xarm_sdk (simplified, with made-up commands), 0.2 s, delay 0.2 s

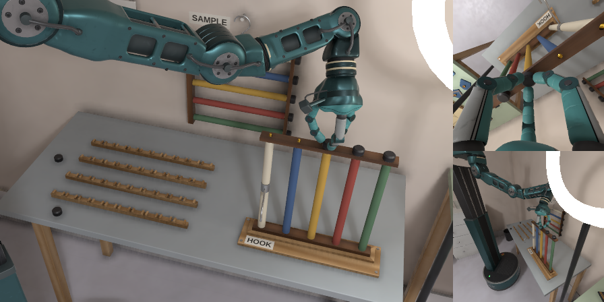R 599 -191 1071, 0 0 -100, 53 85 0, 18, tips 0 -17 152, 15 9 152, -15 9 151. Base. Camera -105 -744 1759, 46 61 -64, 80 -59 2
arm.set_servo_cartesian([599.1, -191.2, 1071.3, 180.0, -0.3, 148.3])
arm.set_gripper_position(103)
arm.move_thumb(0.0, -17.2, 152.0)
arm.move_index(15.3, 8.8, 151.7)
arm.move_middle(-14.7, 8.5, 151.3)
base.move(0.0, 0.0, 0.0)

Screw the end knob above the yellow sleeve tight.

arm.set_servo_cartesian([600.1, -190.5, 1080.7, 179.6, -0.1, 159.9])
arm.move_thumb(0.0, -17.6, 151.6)
arm.move_index(15.5, 9.4, 151.3)
arm.move_middle(-15.3, 9.3, 151.0)
base.move(0.2, 0.0, 0.0)
